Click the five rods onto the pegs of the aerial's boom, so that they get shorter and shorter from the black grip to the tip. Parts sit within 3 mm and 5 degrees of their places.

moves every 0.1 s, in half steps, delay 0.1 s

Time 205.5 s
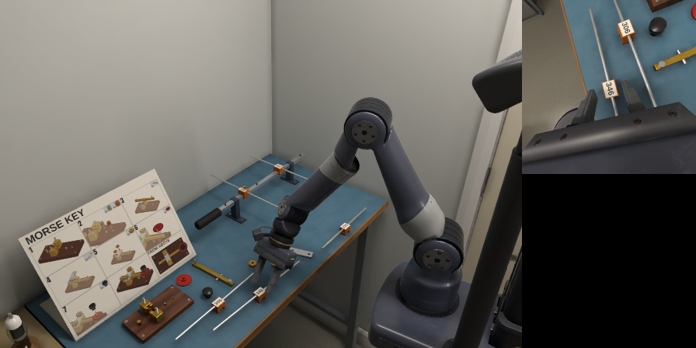C532 R495741479461583460428500570040e559618487

R495524494
R498512497
R500502500
hold
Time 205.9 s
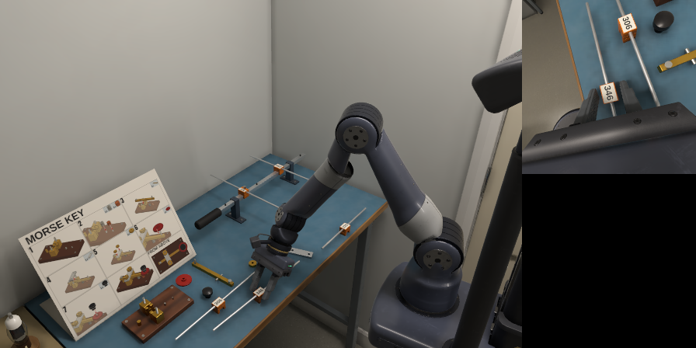C532 R494745477461583460428500569038e555622488

R503500500500500500462
hold
hold
R502498499
hold
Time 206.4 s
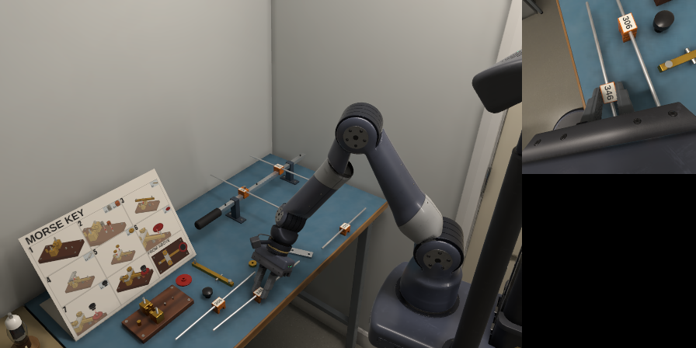C532 R494745477461583460428500569024e555622488

hold
hold
hold
R501478502
R502454506500502500500
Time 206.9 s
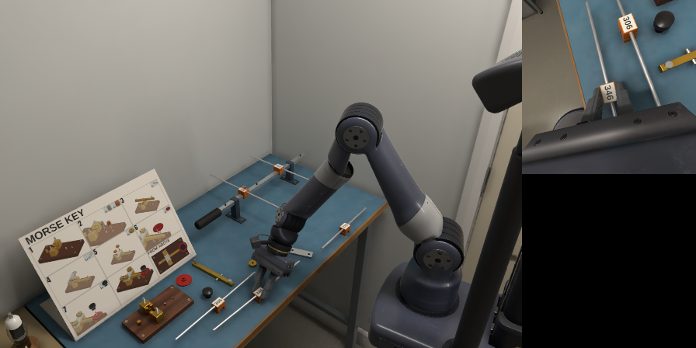C532 R494745477461583460428500569023e555622488

R502430519500510500500
R501416534500518500500
R496416558500530500500
R492424579500542500500
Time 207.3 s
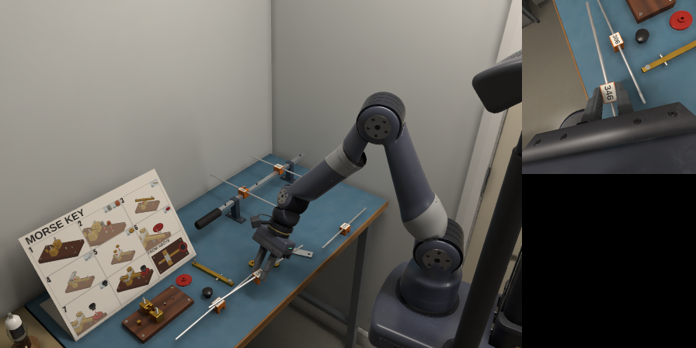C532 R494729483457583464436500577023e566614485

R488438590500548500500
R483452593500548500500
R480464593500548500500
R476470594501548502500
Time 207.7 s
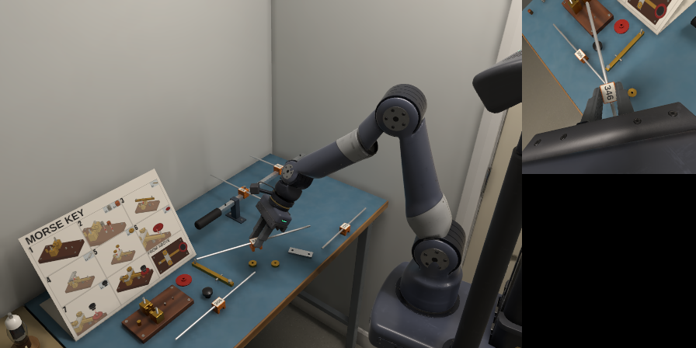C532 R491717503448583481466501594023e576610485

R473478593501548502500
R470482596500548500500
R467486595500548500500
R466490597500550500500
